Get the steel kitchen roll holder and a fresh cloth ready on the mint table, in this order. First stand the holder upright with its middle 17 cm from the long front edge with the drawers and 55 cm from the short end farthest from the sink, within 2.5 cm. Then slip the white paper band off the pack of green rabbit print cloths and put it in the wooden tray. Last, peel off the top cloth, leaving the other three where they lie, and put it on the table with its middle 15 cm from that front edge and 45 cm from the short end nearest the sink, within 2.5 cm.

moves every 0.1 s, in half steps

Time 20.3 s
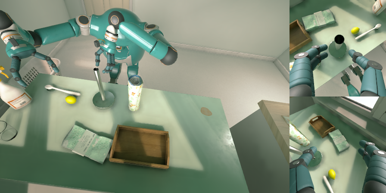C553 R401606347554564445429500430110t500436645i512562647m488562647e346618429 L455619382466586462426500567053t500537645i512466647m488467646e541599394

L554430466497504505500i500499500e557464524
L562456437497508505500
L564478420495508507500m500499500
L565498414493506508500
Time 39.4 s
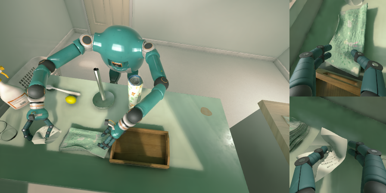C553 R378682311506566425406478474051t500466646i512533647m488533647e349662422 L463674304431565467489536593050t500544647i512477647m488476647e540648387

R500504502t500505500i500495500m500495500 L535462509521492510500t500483499
R501504504t500505500i500495500m500495500 L539474510527490512500t500483499
R503504503t500506500i500495500m500495500 L541484511530488514500t500489499
Rt500506500i500495500m500495500 L541486509530486514500
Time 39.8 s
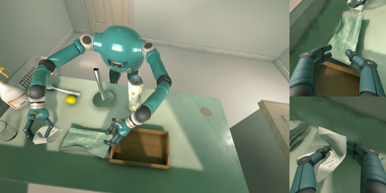C553 R378683312505566425406478474039t500472646i512528647m488528647e349662423 L471667307428564473480517596032t500526646i512477647m488477647e545645388

R500504502t500506500i500495500m500495500 L537488508527488512500
R500504502t500506500i500495500m500495500 L530490508523492509500
R501502504t500506500i500495500m500495500 L517494504513496505500
Rt500506500i500495500m500495500
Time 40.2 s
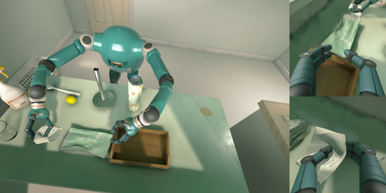C553 R378683313505566425406478474026t500479646i512522647m488522647e348663423 L477665309425563479473500596031t500525646i512477647m488477647e547645389

R500502502t500506500i500495500m500495500 L500500500
R500504502t500506500i500495500m500495500
R503502503t500506500i500495500m500495500
Rt500506500i500495500m500495500
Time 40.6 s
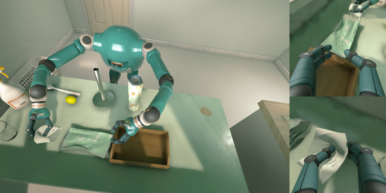C553 R378684313505566425406478474014t500486646i512517647m488516647e348663424 L477665309425563479473500596031t500525646i512477647m488477647e547645389

Rt500506500i500495500m500495500
Rt500506500i500495500m500495500
Rt500506500i500495500m500495500
Rt500506500i500495500m500495500
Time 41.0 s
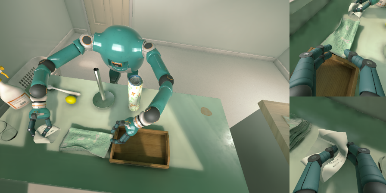C553 R379684313505566425406478474001t500493646i512511647m488511647e348663424 L477665309425563479473500596031t500525646i512477647m488477647e547645389

Rt500506500i500494500m500495500
Ri500494500m500495500
Ri500494499m500494499
Ri500493499m500493499
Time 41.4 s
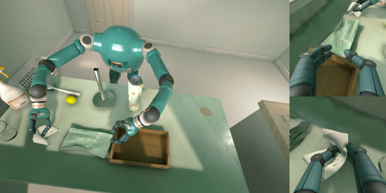C553 R379684313505566425406478474000t500496647i512507648m488508648e348663424 L477665309425563479473500596031t500525646i512477647m488477647e547645389

Ri500493499m500492499
Rt500508496i500494497m500494497
R498500502t500518490i500487493m500487493
R499498504t500526484i500480489m500480489
R499498504t500527483i500479489m500479489
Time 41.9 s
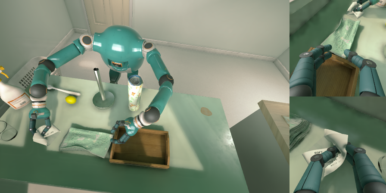C553 R378684314505566425406478474000t500496647i512505647m488506647e348663424 L477665309425563479473500596031t500525646i512477647m488477647e547645389

hold
hold
Rt500525484
R500494500e502498500 L500494500e502494502
R500480500e510500500 L500480500e498484502
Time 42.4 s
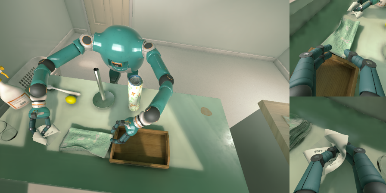C553 R378683314505567426406478474000t500497646i512504647m488505647e347663424 L477665309425563479473500596031t500525646i512477647m488477647e547644389

R500464500498500500500e518496498 L500464502498500500500e493474504
R500454500e520486500 L500454502e489464506
R500448500e522480497 L500448500e487454505
R500450500e520476496 L500450498e486454503
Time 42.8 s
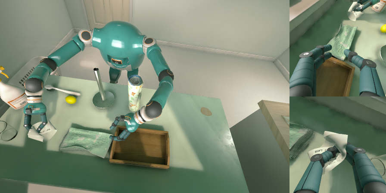C553 R378671314506566425406478474000t500497646i512504647m488505647e352660424 L477653309425562478473500596031t500525646i512477647m488477647e545636390

R500460500e516476499 L498460500e489460505
R500464500e514474499 L500462500e491462504
R500464500e512474499 L500464500e491462504
R500464500e512474499 L500464500e491462504
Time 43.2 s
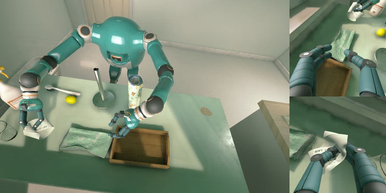C553 R378663314505566425406478474000t500497646i512504647m488505647e355654423 L477645309425562479473500596031t500525646i512477647m488477647e542627391

R500462500e514474499 L500464500e491462504
R502464500e514472499 L500462498e491460504
R500464500e514472499 L500464498e491460504
R500466500e516476499 L500466500e491462504
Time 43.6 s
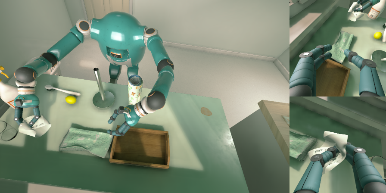C553 R378655314505566425406478474000t500497646i512504647m488505647e358648423 L477637309425562478473500596031t500525646i512477647m488477647e540619391

R500466500e518476500 L500466500e489462505
R500476500e521478502 L500474500e487464505
Re521488502 Le489474505
R500504500 L500502498502500500500
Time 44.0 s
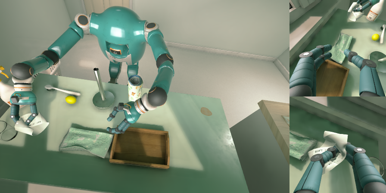C553 R378650314505566425406478474000t500497646i512504647m488505647e362644423 L477632309425562479473500596031t500525646i512477647m488477647e537611392

R500506500502500500500
hold
L502494500
hold
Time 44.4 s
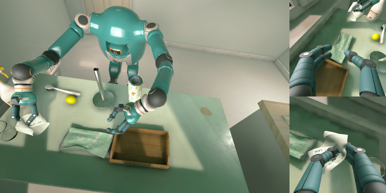C553 R378651314506566426406478474000t500497646i512504647m488505647e362644423 L477633309425562479473499596031t500525646i512477647m488477647e536611392

R509498502502498498500 L495500507503498503500t500501500i500498500m500498500
R528498504502496491500 L484506522508498510500
R549496508504492483500 L479510535514496515500
R564496511507488476500 L476510542516496517500
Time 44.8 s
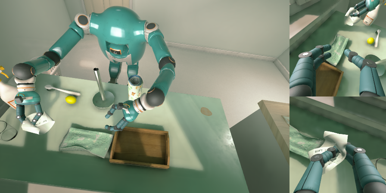C553 R386651315515568428406488469000t500497646i512504647m488505647e364645423 L474634314420558482471490595033t500526646i512475647m488475647e542616393

R570494513510486471500 L476510542514498517500
R577494514510486469500 L476510540514498517500
R579496513510486469500 L482506531511498514500
R579496513510484469500 L491502516508500508500
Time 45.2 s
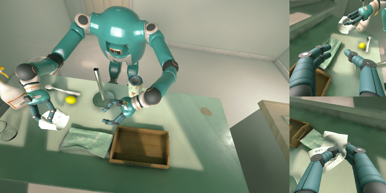C553 R403650318538567435409512459000t500497646i512504647m488505647e369647420 L469636321415550485471478593033t500526646i512475647m488475647e549623396

R577496514510484469500
R577496514510484471500 L500500500500500500500
R579498513510484471500
R579496513510486469500
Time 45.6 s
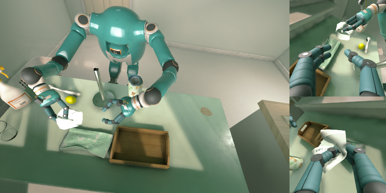C553 R421649322559560446420534451000t500498646i512504647m488505647e376649418 L469636322415550485471478593033t500526646i512475647m488475647e549623396

R579496513510486469500
R579498513508486470500
R579498513508486470500
R574498512508486472500
